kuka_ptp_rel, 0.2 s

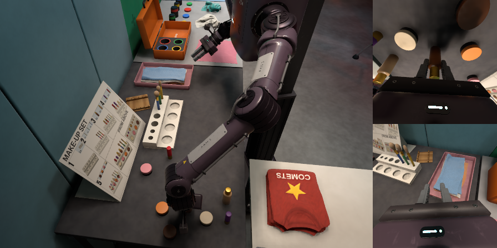R joints 28 86 -131 136 71 -13 -140, 258 -268 170, 81 14 -57, 17 -99 -1, 26. L joints 74 62 -119 56 -55 37 -16, 406 492 60, -10 -36 -93, 97 -26 0, 31. Torso joints 832. Base. Camera 442 918 963, -7 -67 -74, -99 14 -3

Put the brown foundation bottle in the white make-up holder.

L: PTP_REL {A1 0.04, A2 0.10, A3 0.02, A4 0.14, A5 -0.03, A6 -0.05, A7 -0.01}
L: GRIP(27.8)
